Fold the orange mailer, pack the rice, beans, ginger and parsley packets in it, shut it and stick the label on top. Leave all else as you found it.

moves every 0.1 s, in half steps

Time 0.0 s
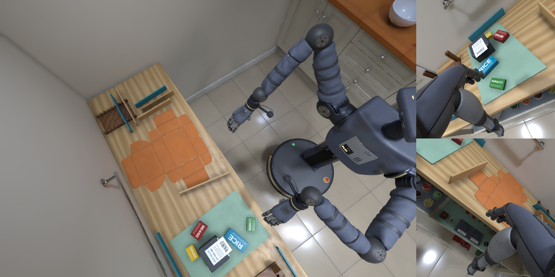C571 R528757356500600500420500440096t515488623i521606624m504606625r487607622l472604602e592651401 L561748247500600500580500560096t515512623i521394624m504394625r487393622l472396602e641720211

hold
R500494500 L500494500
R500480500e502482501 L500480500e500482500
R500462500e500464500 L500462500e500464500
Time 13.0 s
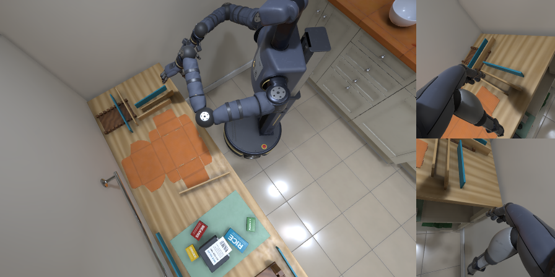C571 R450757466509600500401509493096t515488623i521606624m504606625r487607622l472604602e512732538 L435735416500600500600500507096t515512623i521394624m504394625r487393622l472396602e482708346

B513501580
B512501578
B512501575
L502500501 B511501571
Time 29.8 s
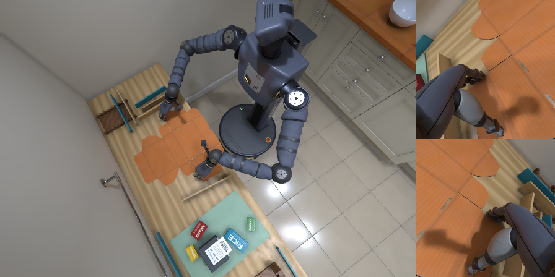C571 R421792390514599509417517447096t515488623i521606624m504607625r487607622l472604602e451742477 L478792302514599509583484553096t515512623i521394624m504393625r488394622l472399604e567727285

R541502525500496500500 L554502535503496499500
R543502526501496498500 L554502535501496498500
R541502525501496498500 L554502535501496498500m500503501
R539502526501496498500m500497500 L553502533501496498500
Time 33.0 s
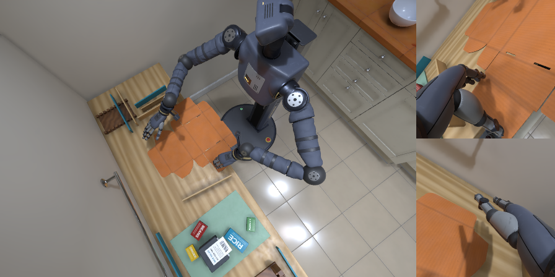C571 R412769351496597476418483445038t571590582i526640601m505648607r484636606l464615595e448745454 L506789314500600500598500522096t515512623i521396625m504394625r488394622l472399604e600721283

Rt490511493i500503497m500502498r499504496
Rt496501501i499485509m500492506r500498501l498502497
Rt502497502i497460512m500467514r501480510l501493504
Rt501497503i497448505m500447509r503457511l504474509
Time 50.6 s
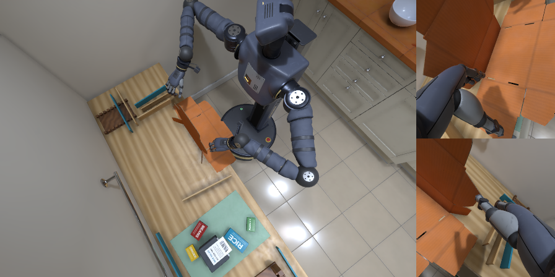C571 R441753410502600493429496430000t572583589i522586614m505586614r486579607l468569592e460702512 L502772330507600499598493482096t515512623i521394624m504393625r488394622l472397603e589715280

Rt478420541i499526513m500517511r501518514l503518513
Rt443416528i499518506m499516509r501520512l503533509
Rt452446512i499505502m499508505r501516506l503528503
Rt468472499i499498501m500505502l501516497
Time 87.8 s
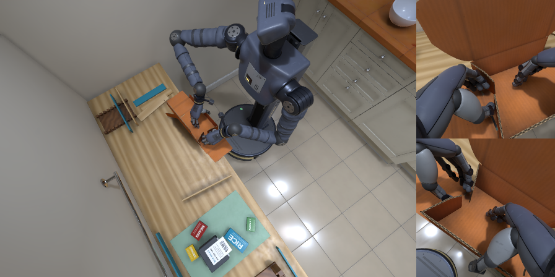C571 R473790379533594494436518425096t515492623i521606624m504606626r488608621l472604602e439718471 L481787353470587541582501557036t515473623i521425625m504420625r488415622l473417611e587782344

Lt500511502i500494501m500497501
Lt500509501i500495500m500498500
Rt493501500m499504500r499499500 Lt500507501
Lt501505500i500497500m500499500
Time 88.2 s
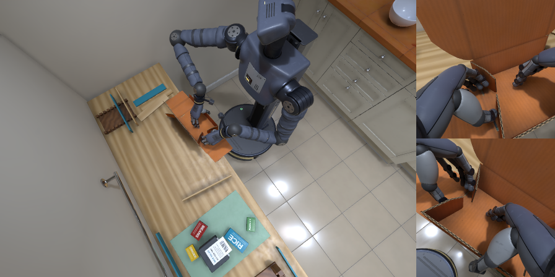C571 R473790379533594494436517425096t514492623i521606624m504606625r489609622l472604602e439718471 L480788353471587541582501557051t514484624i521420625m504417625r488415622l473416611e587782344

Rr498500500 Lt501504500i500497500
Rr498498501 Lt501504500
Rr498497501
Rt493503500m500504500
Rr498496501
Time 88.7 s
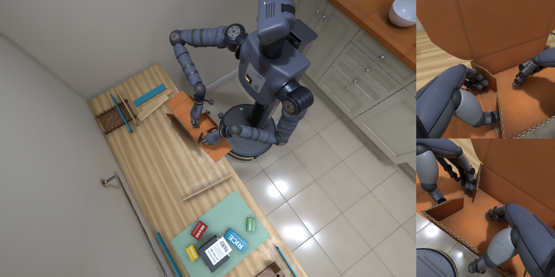C571 R473790379533594494437518424096t514491623i521606624m503606625r488609621l472604602e439718471 L480788353471587541582501557055t514488624i521418625m504417625r488415622l473416611e587782344

hold
Rt494502500m500505501r498495502 Lt501502500
Rt494503500 Lm500499500
Rr497494502
Rt494503500m501506501
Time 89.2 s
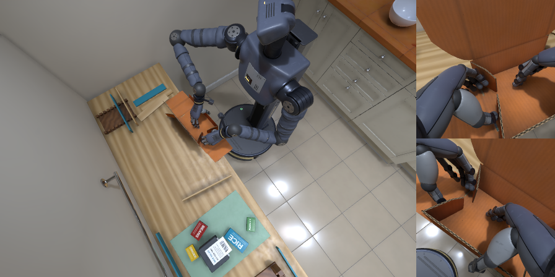C571 R473790379533594494437518424096t515491623i521606624m503605625r488609621l472604602e439718471 L480788353471587541582501557056t514488624i521418625m504416625r488415622l473416611e587782344

Rr497494502
Rr497494502
Rt494501499m501507500
Rr497493502
Rm502507500
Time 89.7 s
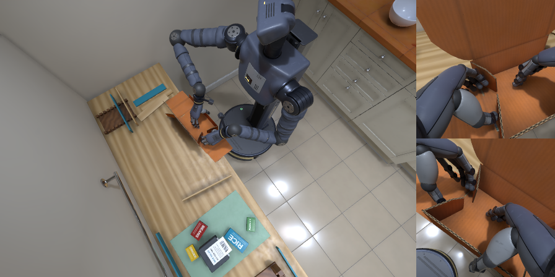C571 R473790379533594494438517424096t513492623i521606624m503605625r488608621l472604602e439718471 L480788353471587541582501557057t514489624i521418625m504416625r488415622l473416611e587782344

Rt497502500m502508500
Rt500502500r496492503
Rt502501500
Rt503501500m501509500
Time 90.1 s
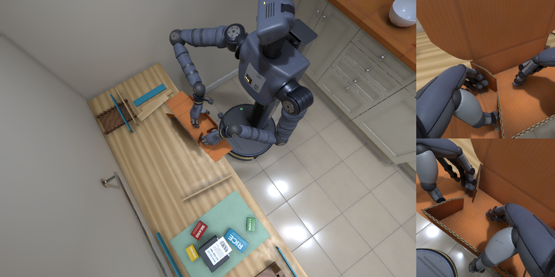C571 R472790379533594494438517424096t515492622i521606624m504605625r489608621l472604602e439718472 L480788353471587541582501557057t514489624i521418625m504416625r488415622l473416611e587782344

Rt498501500m501509500
Rt501501501r495491503
Rt496501500m501510499
Rt498501500r494491503
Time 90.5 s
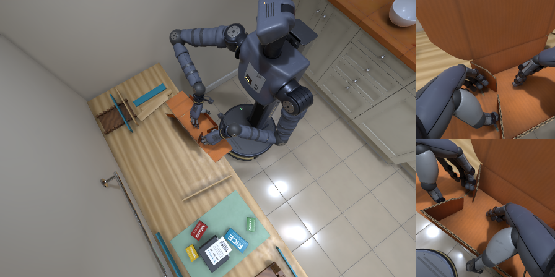C571 R472790379533594493438517423096t520491623i521606624m504606626r489608621l472604602e439718472 L480787353471587541582501557057t514489624i521418625m504416625r488415622l473416611e587782344

Rt494501500
Rt493501500r495490503
Rm499501500
Rm499496500
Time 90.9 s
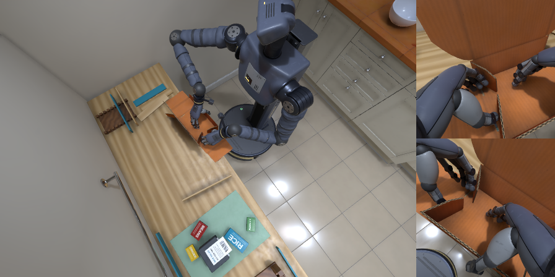C571 R473790378533594494438517424096t519490622i521606624m505614625r487607621l472604602e439718471 L480788353471587541582501557058t514489624i521418625m504416625r488415622l473416611e587782344

Rm499494501
Rm499492501
hold
Rm499495500
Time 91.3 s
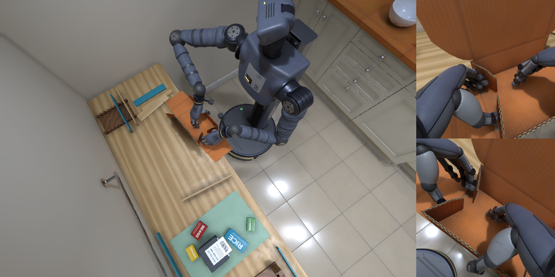C571 R473790378533594494438517423096t518491623i521606624m504607625r487607621l472604602e439718471 L480788353471587541582501557058t514489624i521418625m504416625r488415622l473416611e587782344

Rr496490503
hold
Rm500501500 L492502503t501501500
L487504509t501502500i500498500e492498494
L483504514t501503500i500496500m500498500r500498500l500495498e488498492
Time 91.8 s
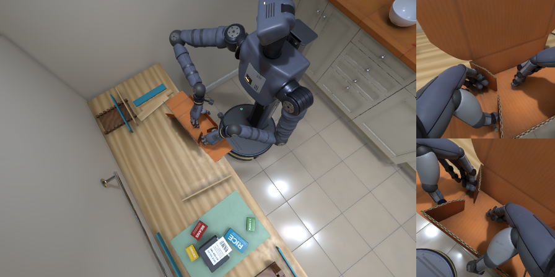C571 R473790378533594494438517424096t518491623i521606624m504605625r487607621l472604602e439718471 L480788354471587541582501557059t514490624i521417625m504416625r488415622l473416611e586781344

L483504514t501503500m500497500l500496499e487500499
L483502514t502505500i501495500m500496500r500496500l499494498e486500502
L483504514i501496500l499494498e486500498
L482504516t503507500i501493500m500495500r500495500l499493498e485498493
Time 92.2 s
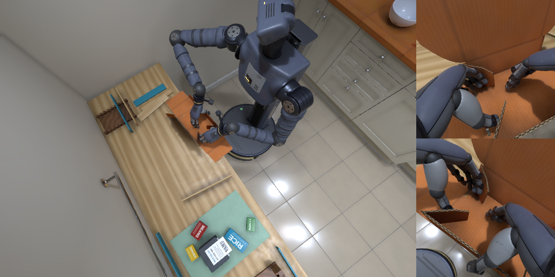C571 R473790378533594494438517424096t518491623i521606624m504606625r487607621l472604602e439718471 L477788357471587541582501557067t514494624i521412625m504412625r488411622l473413610e584781343

L481504518t502507500i501493500e484498491
Rm501501500 L479502517t502509500i500491500m500494500r500494500l499493497e482496492
L479502517t502508500i500492500l500495498e482498492
L483502514i500496500m500496500e485498493
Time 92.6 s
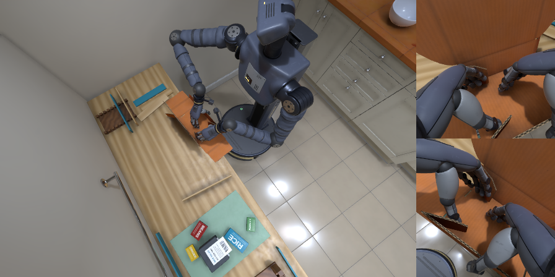C571 R473790378533594494438517424096t518491623i521606624m504606625r487607621l472604602e439718471 L474788361471587541582501557084t515503624i521402625m504406625r488405622l473407608e580781341

Li500502500m500497500
Rm499500500 Lt500496501m501500500
Lt500486501i500506501m500503500
Lt500477501i499510502m500506500
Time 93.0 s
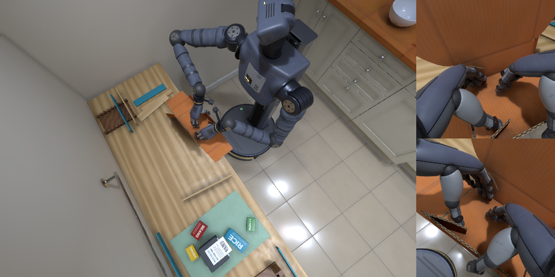C571 R473790378533594494438517424096t518491623i521606624m504606625r487607621l472604602e439718471 L473788362471587541582501557079t516499625i521405626m504406625r488404622l472404607e579781341

L494504499t500480500i499510501
Rr496489504 L502504490t500490500i500505501m500502500l500499500
L521502468t500506500i500497500m500496500r500498500l500498499
L534500449t500517500i500493499m500494500r499500500l500499500
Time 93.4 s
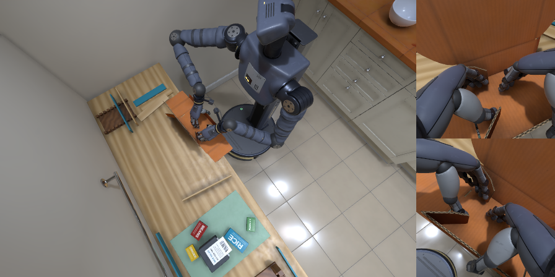C571 R472790378533594494438517424096t518491623i521606624m504606625r488607622l472604602e439718471 L475788359471587540582501557056t515483626i521412627m504410626r488404622l472403606e582780339

L539500443t500525499i500486498m500487500r500494500l500495498
L539500443503504499500t500515498i501492498m500495499r500499500l500499500
L542500440504506500500t500511498i501492499m500493500r500495500l500496498
Rr496489503 L547500440505506504500t500504499m500498500r500498500l500499499
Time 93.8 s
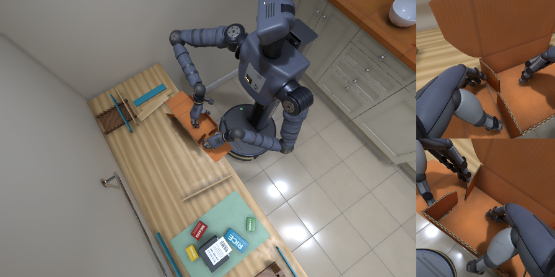C571 R472790378533594494438517424096t518491623i521606624m504606625r488607622l472604602e439718471 L486787346471586543583500555089t515505625i521400625m504400625r487400622l472401605e594776330

L557500447506504507500i500498500
L568500456507500510500t500496501i500502501m500501500r500503500l500502501
L577498465507494514500t500487502i499507501m500503500
Rr496490503 L585500472507490519500t500495500i500505500m500505500r500504500l500504502
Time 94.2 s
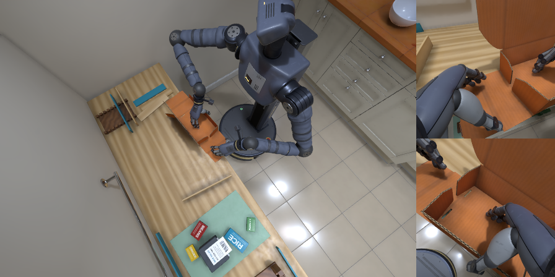C571 R472790378533594494438517424096t518491623i521606624m504606625r488606622l472604602e439718471 L501786337464581546583505556087t515503625i521401626m504400625r487401622l472401605e617767325

L587506478508486521500r500504500l500501500
L580512483508482521500t500501499i500503499m500505500r500504500l500506503
L572520486506480520500t500498500m500505500r500504500
L564528489506478520500t500490500i500510500m500511500r500511500l500510503
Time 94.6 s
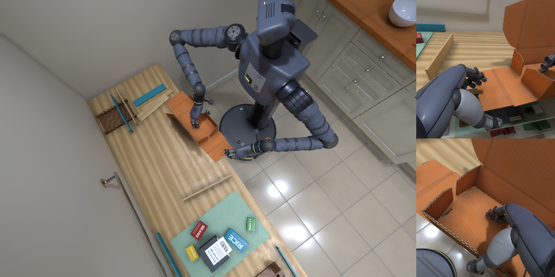C571 R472790378533594494438517424096t518491623i521606624m504606625r488607622l472604602e439718471 L519787333446571544574515566078t515500625i521407625m504406625r487405622l472406607e642753334

L558536493504476520500t500494500i500502500m500501500r500506500l500503501
L544532496502480514500t500501500i500501500m500501500r500501500l500502500
L519518497501490507500t500498500i500504500m500504500r500503500l500500499
Li500504500m500505500
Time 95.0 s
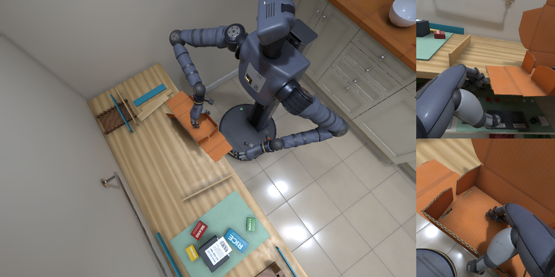C571 R473790378533594494438517424096t518491623i521606624m504606625r488607622l472604602e439718471 L528792332433564538562521575069t515495625i521411626m504411626r487412622l473415610e651747346

Lt500498500i500504500m500505500
Lt500497500i500502500m500502500
Lt500490500i500506500m500503500
Lt500500499i500501500m500500499l499495499
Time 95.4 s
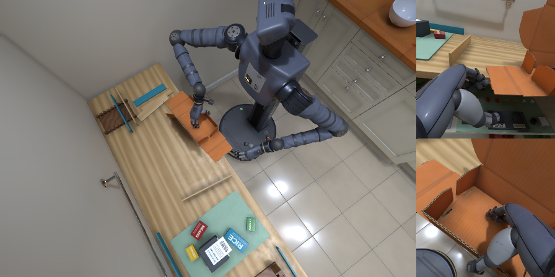C571 R472790378533594494438517424096t518491623i521606624m504606625r488607622l472604602e439718471 L528793332433564538562521575058t515490625i521417626m504416626r488415622l474417611e651747346

L495500502t500501500l499497499
Lm500499500l499497499
L496500500t500501500l499497499
Ll500499499
hold
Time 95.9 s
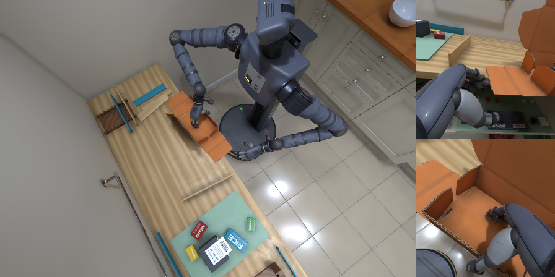C571 R472790378533594494438517424096t518491623i521606624m504606625r488607622l472604602e439718471 L528792332433564538562521575060t515491625i521416626m504416625r488415622l473413609e651747347

Ll500501500
hold
hold
hold
hold
hold
hold
hold
hold
hold
hold
hold
Rr495490503
hold
hold
hold
hold
hold
hold
hold
hold
hold
hold
hold
hold
hold
hold
Rr496491503
hold
hold
hold
hold
hold
hold
hold
hold
hold
Rr496490503
hold
hold
hold
hold
Rm501500500
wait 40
Rr496490504
L494510499
L493540501
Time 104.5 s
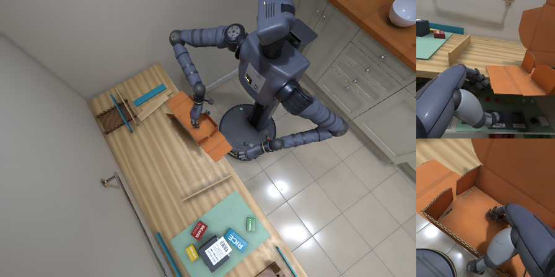C571 R472790378533594494438517424096t518491623i521606624m505606625r488607622l472604602e439718471 L528794332433564538562521575060t515491624i521416626m504416625r488415622l472413609e650747347

L489564506
L481564513
L475544522500498500500
Rr495490502 L469516530
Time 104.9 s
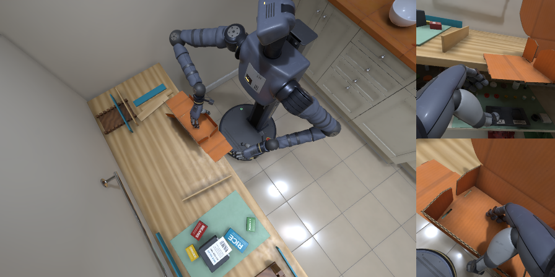C571 R472790378532594494438517424096t518491623i521606624m505606625r488607622l472604602e439718471 L525805336432563537562522576060t515491624i521416626m504416625r488415622l472413609e646754349

L467490534499502497500
L475462522495510496500
L484442506492520494500
Rr496490503 L487440499489528491500
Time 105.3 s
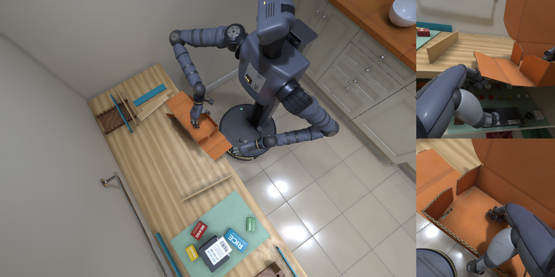C571 R473790378533594494438517423096t518491623i521606624m505606625r487607621l472604602e439718471 L521798340437566540568523570060t515491624i521416626m504416625r488415622l472413609e645755349

L486448496486532492500i500499500
Rm499500500 L484456493486534492500
L481464494488536492500
Rr496490504 L478470495487536494500
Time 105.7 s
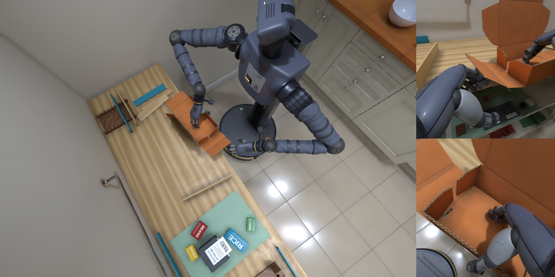C571 R473790378533594494438517423096t518491623i521606624m504606625r487607621l472604602e439718471 L519788339452574547584524548060t515491624i521416626m504416625r488415622l472413609e641746323

L477472496487536494500i501498500
L476474500489534495500
L473476501488534497500
Rr496489503 L471478502486534498500
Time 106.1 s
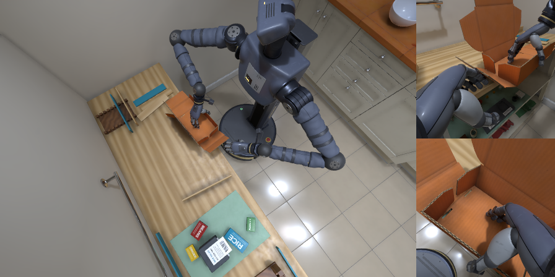C571 R473790378533594494438517424096t518491623i521606624m504606625r487607622l472604602e439718471 L516782340469581550595525519060t515491624i521415626m504416625r488415622l472413609e629733301

L469478501485534500500i500500499
L463480503484534502500
L460482506482532505500
L459484508481532507500
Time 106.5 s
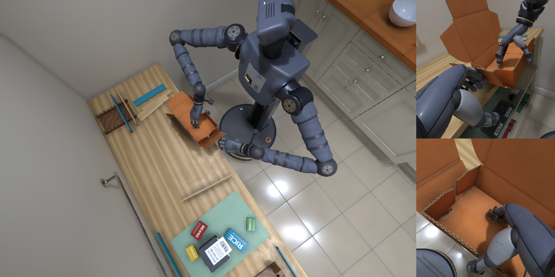C571 R472790378533594494438517424096t518491623i521606624m504606625r487607621l472604602e439718471 L509778340479586546596528492060t515491624i521416625m504416625r488415622l472413609e619732293

L459488508483532508500
L456492509482532510500i500499501
Rm501500500 L456494509483532512500
L456496509485532513500
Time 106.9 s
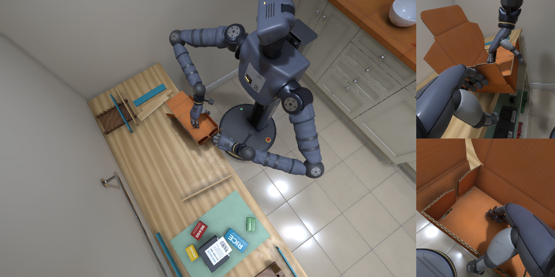C571 R472790378533594494438517424096t518491623i521606624m504606625r487607621l472604602e439718471 L502776342482590539588533465060t515491624i521416626m504416625r488415622l472413609e608739292

L457500507485530513500
L457502507485530513500
L457504507485530513500
Rm499500500 L461504509485530513500
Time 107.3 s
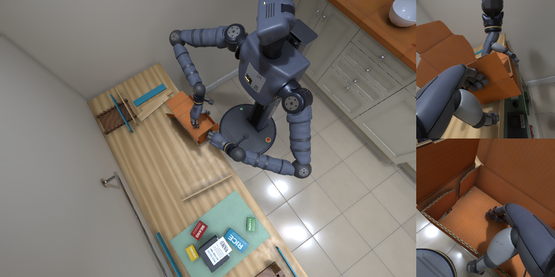C571 R472790378533594494438517424096t518491623i521606624m505606625r488607621l472604602e439718471 L493776344480592533573536443060t515491624i521415626m504417625r488415622l472413609e596745293

L465502509483530512500
L471500511481526509500m500498500
L474498514480518504500
L477500518482510496500
